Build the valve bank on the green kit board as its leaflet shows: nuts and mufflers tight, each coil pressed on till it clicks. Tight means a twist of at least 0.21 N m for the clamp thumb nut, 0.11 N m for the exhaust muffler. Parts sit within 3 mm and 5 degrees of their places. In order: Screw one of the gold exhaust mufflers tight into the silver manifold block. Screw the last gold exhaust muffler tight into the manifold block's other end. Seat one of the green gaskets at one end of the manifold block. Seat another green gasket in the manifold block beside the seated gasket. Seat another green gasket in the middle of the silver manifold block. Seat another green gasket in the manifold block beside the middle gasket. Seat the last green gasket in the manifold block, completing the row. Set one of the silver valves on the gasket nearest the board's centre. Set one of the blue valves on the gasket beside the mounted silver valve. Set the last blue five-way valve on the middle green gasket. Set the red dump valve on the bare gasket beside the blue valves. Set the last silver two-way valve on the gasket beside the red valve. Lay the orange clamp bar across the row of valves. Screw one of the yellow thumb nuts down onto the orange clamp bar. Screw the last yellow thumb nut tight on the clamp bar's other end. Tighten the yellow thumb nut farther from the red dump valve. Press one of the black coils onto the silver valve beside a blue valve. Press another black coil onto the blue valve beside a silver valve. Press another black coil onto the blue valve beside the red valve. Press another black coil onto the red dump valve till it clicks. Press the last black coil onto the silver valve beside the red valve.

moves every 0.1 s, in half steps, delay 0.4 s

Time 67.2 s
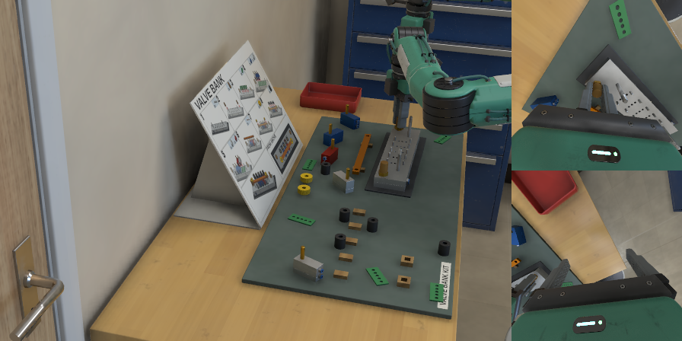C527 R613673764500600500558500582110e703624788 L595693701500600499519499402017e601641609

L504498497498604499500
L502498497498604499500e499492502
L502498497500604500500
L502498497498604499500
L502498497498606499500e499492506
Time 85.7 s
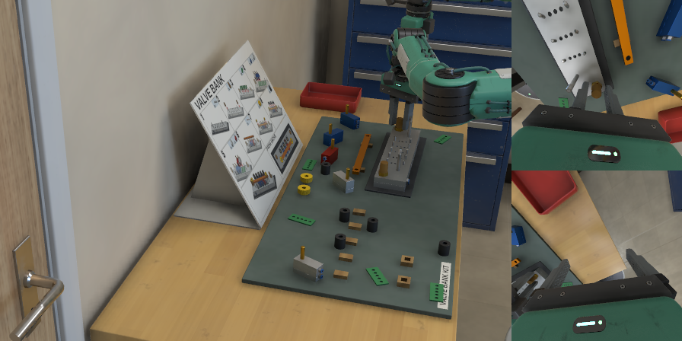C527 R613673764500600500558500582110e703625788 L595694701500600499423500564031e600637609

L503498499499396502500
L503498499499396502500
L502498501502396501500e501506503
L502498501502396501500
L503498499500396500500
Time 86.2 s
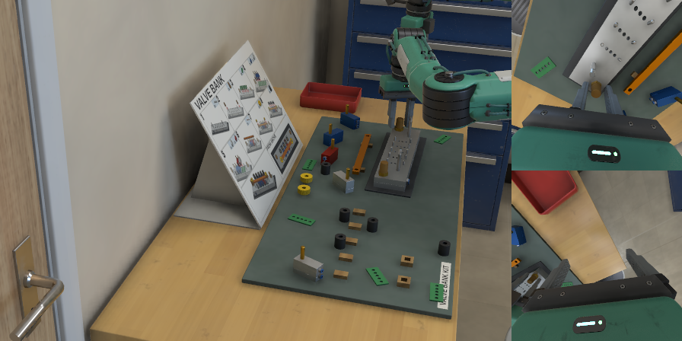C527 R613673764500600500558500582110e703624788 L595694701500600499403499474031e601638609

L503498499499396502500
L503498499499396502500e501506503
L503496499502396501500
L503496499502396501500
L503498499500418500500
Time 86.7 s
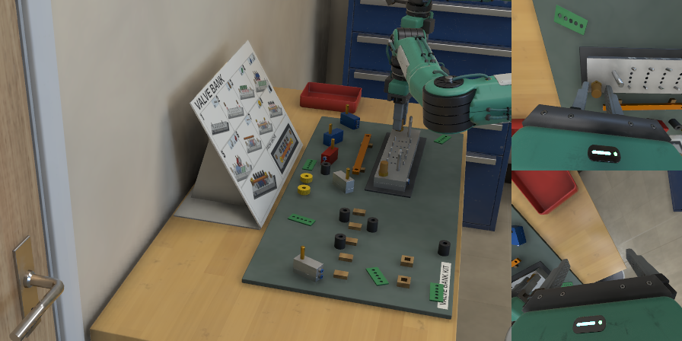C527 R613673764500600500558500582110e703624788 L595694701500600499465499406031e601641609

L502498501500458500500
hold
hold
hold
L503498499499502502469
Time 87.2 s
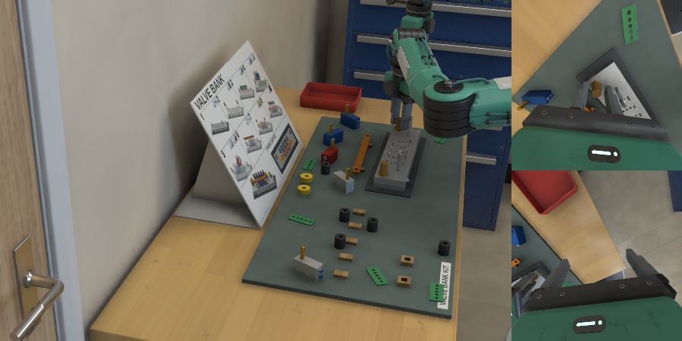C527 R613673764500600500558500582110e703624788 L595694701500600499547499412031e601643609

hold
L503498499500500500500
hold
L503498499500522500500e498490503
L503498499500564500500
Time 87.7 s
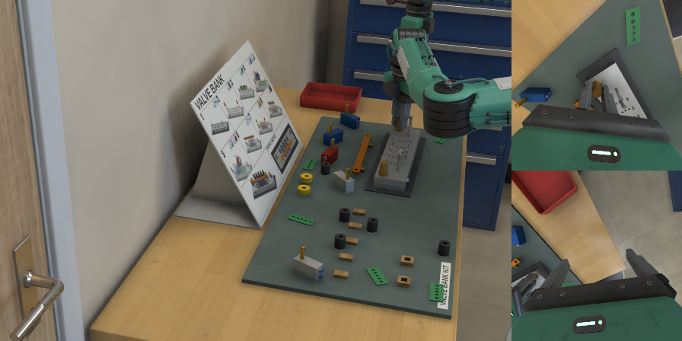C527 R613673764500600500558500582110e703624788 L595694701499600499548499412018e601643609

L503498499500594500500
L503498499498602499500
L503498499498604499500
L503498499499604497500e499492506
L503498499498604499500
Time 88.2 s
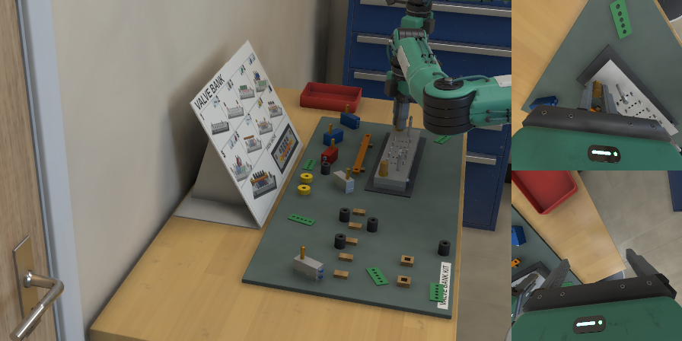C527 R613673764500600500558500582110e703624788 L595694701499600499529499404017e601642609

L504498497500604500500
L504498497500604500500e499494502
L502498497498604499500
L502498497498606499500
L502498497498606499500e499492506
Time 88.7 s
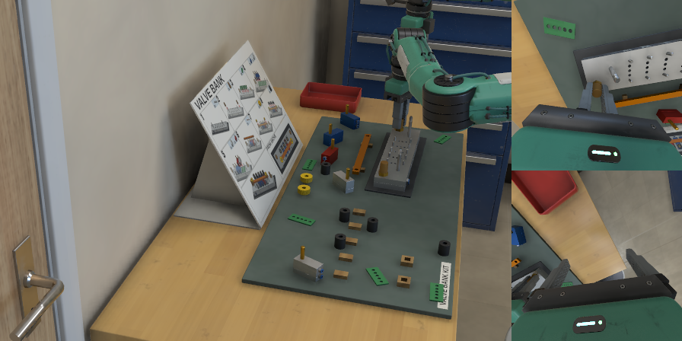C527 R613673764500600500558500582110e703624788 L595694702500600499431499427017e601640610

L502500497498604499500
L502500497498604499500
L500500496498604499500
L499498497498604499500e499490506
L499498497498604499500
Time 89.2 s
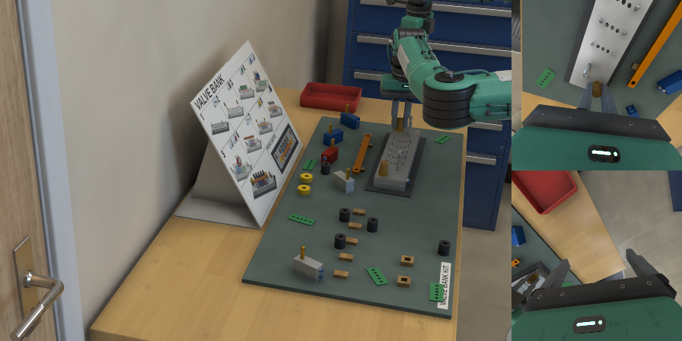C527 R613673764500600500558500582110e703624788 L595694702500600499400500506017e601638609

L499500497500604500500
L499500497500604500500
L499500497498604499500e499490506
L499500497498604499500
L498500499500604500500
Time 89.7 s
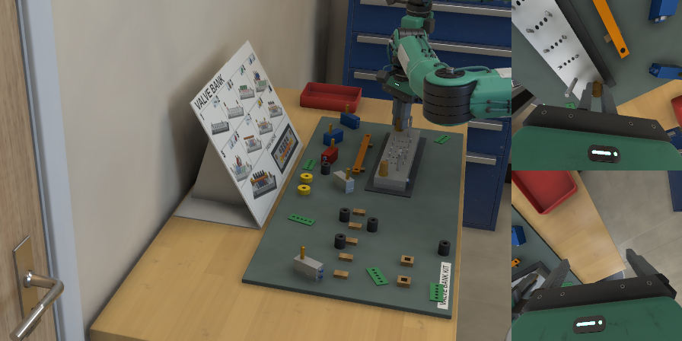C527 R613673764500600500558500582110e703624788 L595694702500600499455501590017e600637609

L498500499500604500500
L498500499500604500500
L500500500500604500500e500496504
L501500498500604500500
L502500497500582500500
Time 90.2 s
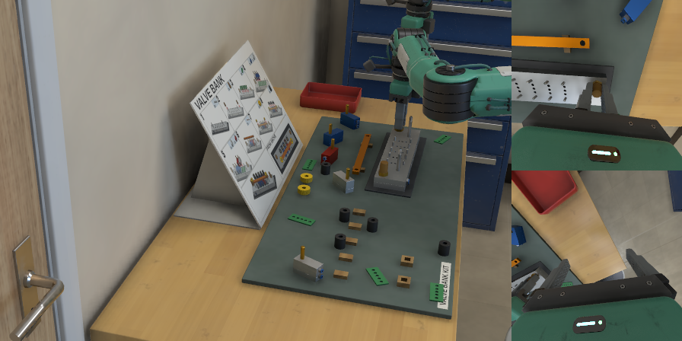C527 R613673764500600500558500582110e703625788 L595694701500600499548501588017e600635609

L502500497500542500500
hold
hold
L500500500500502500540
L500500500500502500540
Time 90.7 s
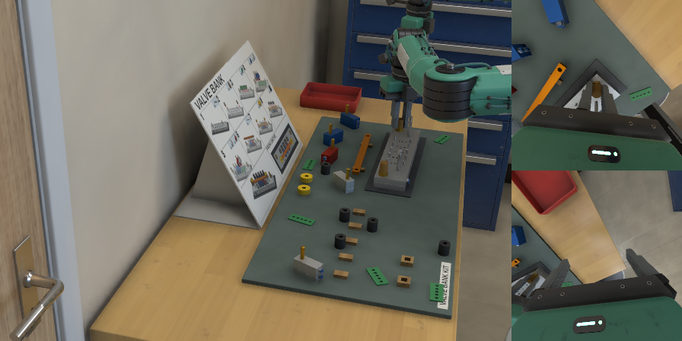C527 R613673764500600500558500582110e703624788 L595694701500600499597500524017e600635609

L502498501500500500538
hold
L503496499
hold
L503494499
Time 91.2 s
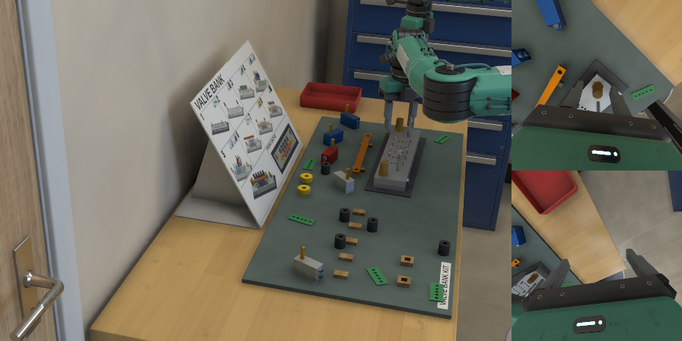C527 R613673764500600500558500582110e703624788 L594695701500600499598500522057e600635609

L502478501
L507460499499496502500e499480506
L536442502499476502500e498472503
L571434505500452500500e499474511
L601450508500438500500e499486518
L616476510500434500500e500492530
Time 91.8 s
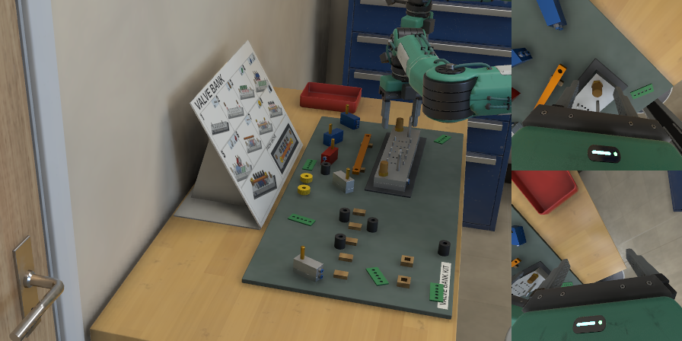C527 R613673764500600500558500582110e703624788 L595694701500600499597500522068e600634609

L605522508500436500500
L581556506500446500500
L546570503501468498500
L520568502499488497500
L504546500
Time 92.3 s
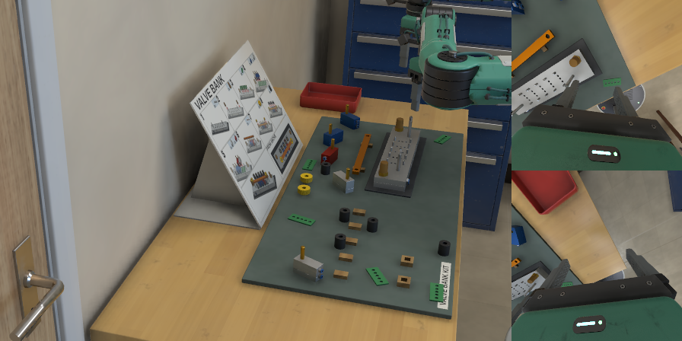C527 R613673764500600500558500582110e703625788 L614681703499600499580501560068e600628612

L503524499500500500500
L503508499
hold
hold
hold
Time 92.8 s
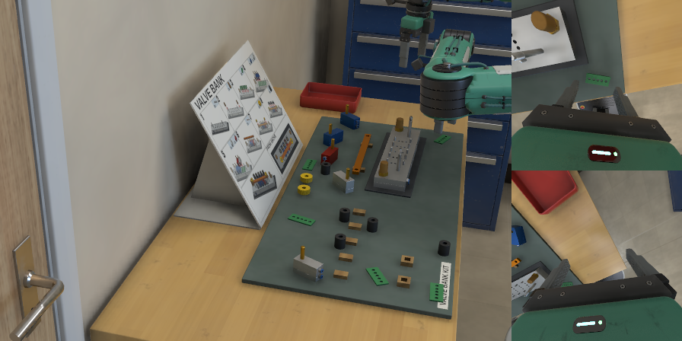C527 R613673764500600500558500582110e703625788 L624696704500600499562501579068e600637616

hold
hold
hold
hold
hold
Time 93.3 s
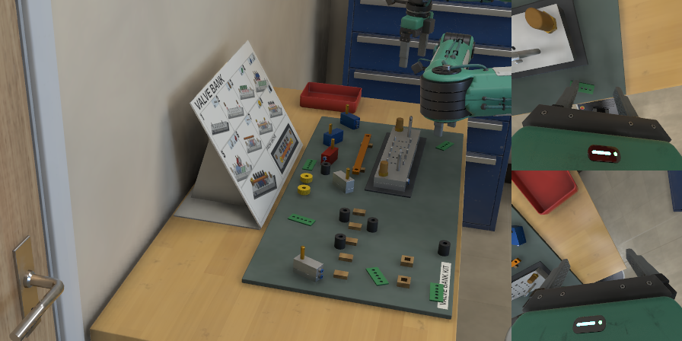C527 R613673764500600500558500582110e703625788 L624697704500600499562500579068e600637615

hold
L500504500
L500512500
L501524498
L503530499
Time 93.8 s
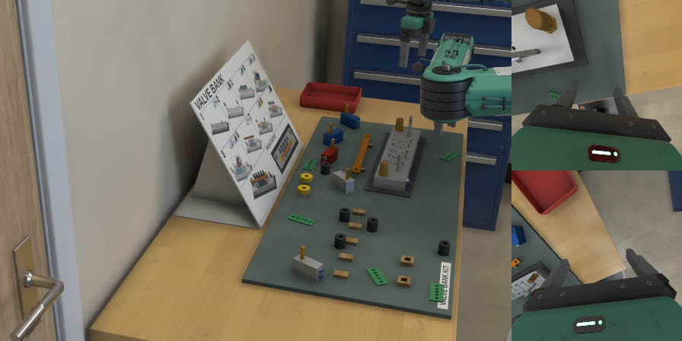C527 R613673764500600500558500582110e703625788 L624697704500600499562500579068e600637615

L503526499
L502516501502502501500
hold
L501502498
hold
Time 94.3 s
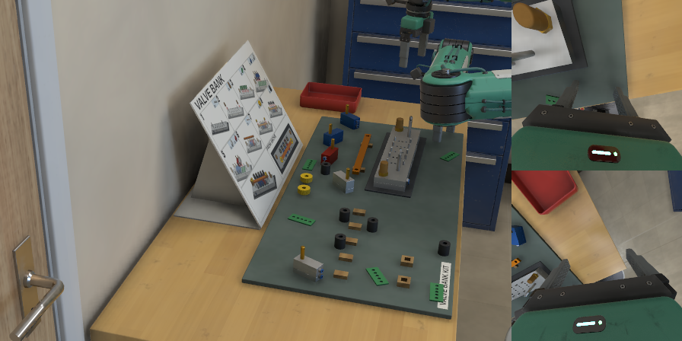C527 R613673764500600500558500582110e703625788 L624701704500600499562501579068e601640615

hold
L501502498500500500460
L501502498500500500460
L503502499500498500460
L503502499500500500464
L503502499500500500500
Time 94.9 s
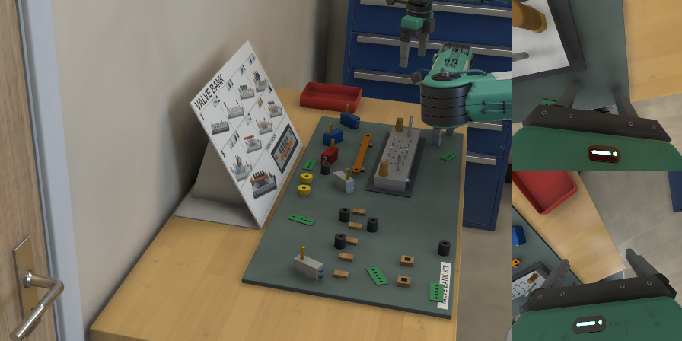C527 R613673764500600500558500582110e703625788 L624704704500600500562500578068e601641615

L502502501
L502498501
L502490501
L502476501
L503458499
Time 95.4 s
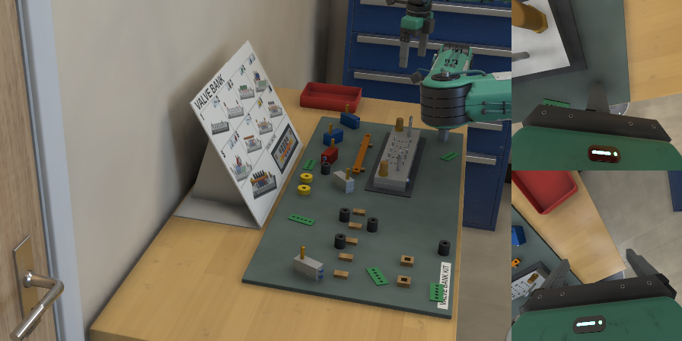C527 R613673763500600500558500582110e703625788 L624704704500600500562500578000e601641615

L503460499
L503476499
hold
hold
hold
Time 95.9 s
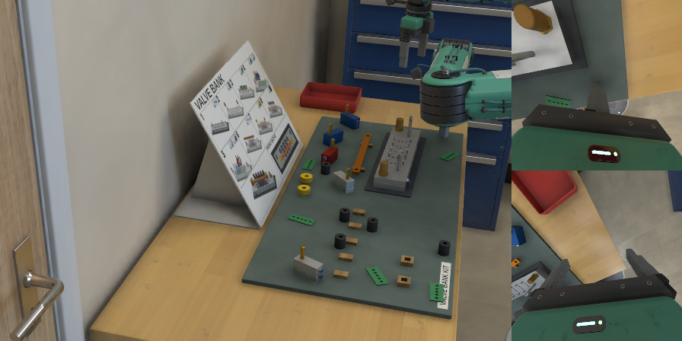C527 R613673764500600500558500582110e703625788 L624700704500600500562500579000e601639615

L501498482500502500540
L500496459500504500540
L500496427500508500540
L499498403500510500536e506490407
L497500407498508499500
